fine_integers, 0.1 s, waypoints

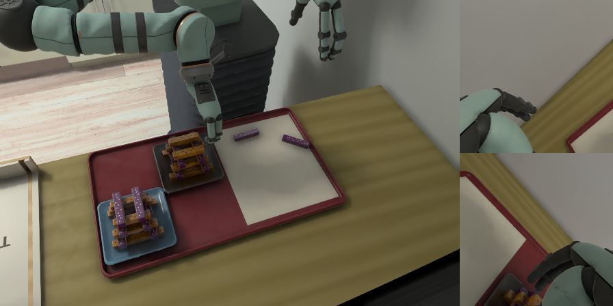R 435 -202 959, 0 0 -100, 99 -12 0, 28, tips 12 19 105, 18 60 105, 4 60 105. L 489 -51 1186, 0 0 -100, -100 0 0, 81, tips 13 10 103, 18 -89 104, 3 -89 105. Camera 858 -378 1497, -53 28 -80, 42 91 5
43520,-20162,95864,23529,20796,-46,2838,1215,1876,10456,1757,5966,10539,364,5982,10518,48948,-5066,118601,-22216,22206,44,8060,1268,1029,10332,1784,-8901,10427,341,-8950,10525

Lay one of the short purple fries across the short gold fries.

41475,-12629,92864,22896,21510,-68,2734,1230,1856,10459,1752,5904,10533,284,5952,10514,48981,-4995,118592,-22216,22212,19,8060,1268,1029,10332,1784,-8901,10427,341,-8950,10525
